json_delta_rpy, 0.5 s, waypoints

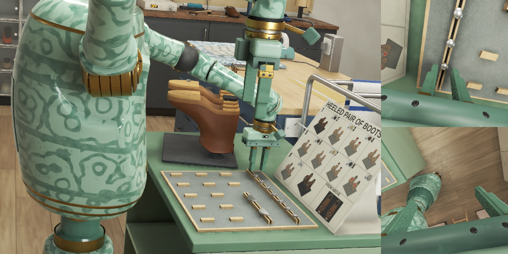R 319 -352 432, 0 0 -100, 0 -100 0, 110. L 509 366 54, -1 1 -100, -98 -20 1, 25. Base. Camera 84 -1454 702, 11 95 -28, 99 -8 10

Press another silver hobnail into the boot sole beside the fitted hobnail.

{"right": {"position": {"x": -0.1, "y": 0.2, "z": 0.1}}, "left": {"position": {"x": -0.2, "y": -0.8, "z": -19.9}, "rotation": {"roll": 0.1, "pitch": -0.2, "yaw": 0.0}}, "base": {"forward": 0.1, "left": 0.0, "turn_left": 0.0}}
